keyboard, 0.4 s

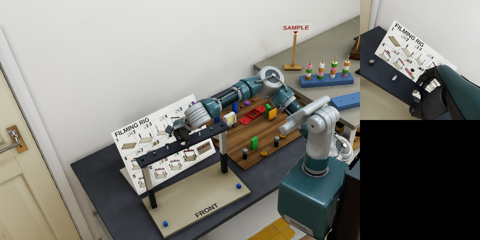R -99 1031 1108, -2 100 1, -48 -2 88, 44, tips 15 17 124, 24 76 125, 6 76 125, -10 42 56, -22 41 51. Base. Camera 2085, -7 64 77, 99 11 0

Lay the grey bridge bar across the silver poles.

> f8 x15 thumb -1 0 0 middle 0 1 0 ring 0 1 0 little 0 1 0
